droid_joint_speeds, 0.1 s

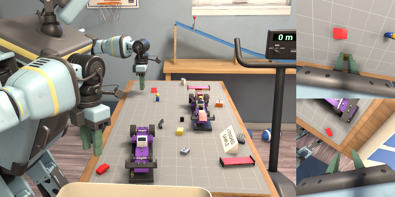R joints 124 70 -85 137 104 -98 10, 333 -283 143, 0 0 -100, 85 -53 0, 38. L joints 129 113 -104 123 -95 93 18, 263 542 47, 1 0 -100, 12 -99 0, 14. Torso joints 438. Base. Camera 632 -934 528, -21 92 -34, 98 22 -1

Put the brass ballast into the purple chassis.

[0.00, 0.00, 0.00, 0.00, 0.00, 0.00, 0.00, 0.66, -0.04, -0.34, 0.20, 0.41, 0.25, 0.11, 0.34, 1.00, 0.001, 0.000, 0.000, 0.00]
